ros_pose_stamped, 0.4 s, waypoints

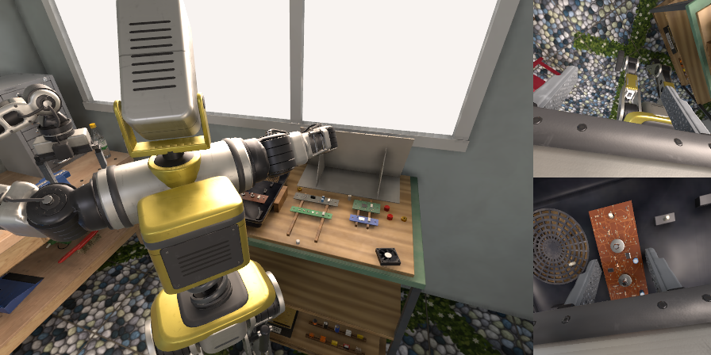R 455 -238 38, 24 24 -94, 71 -71 0, 59. L 290 229 370, 0 0 -100, 0 -100 0, 110. Base. Camera -498 26 768, 77 -32 -56, -41 -91 -5
right_pose: {position: {x: 0.4549, y: -0.2380, z: 0.0383}, orientation: {x: -0.910, y: -0.377, z: -0.160, w: 0.067}}
right_gripper: {position: 0.0591}
left_pose: {position: {x: 0.2900, y: 0.2294, z: 0.3702}, orientation: {x: 1.000, y: 0.001, z: 0.002, w: 0.000}}
left_gripper: {position: 0.1100}
base: {forward: 0.0000, left: 0.0000, turn_left: 0.000}

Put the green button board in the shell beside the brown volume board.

right_pose: {position: {x: 0.4535, y: -0.2398, z: 0.0444}, orientation: {x: -0.910, y: -0.377, z: -0.160, w: 0.067}}
right_gripper: {position: 0.0639}
left_pose: {position: {x: 0.2901, y: 0.2293, z: 0.3702}, orientation: {x: 1.000, y: 0.000, z: 0.002, w: -0.001}}
base: {forward: -0.0002, left: 0.0000, turn_left: 0.000}
